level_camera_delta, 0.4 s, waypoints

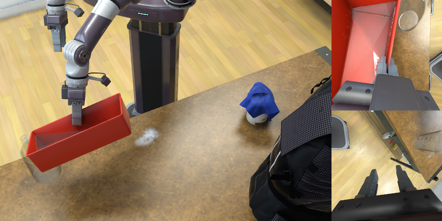R -387 1084 1226, -2 91 -41, -7 -41 -91, 45. L -278 1082 874, -8 91 -41, -12 40 91, 7. Camera 2260, 0 76 65, 100 0 0

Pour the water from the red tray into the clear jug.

R500500500500500499501 L501498499500500500493
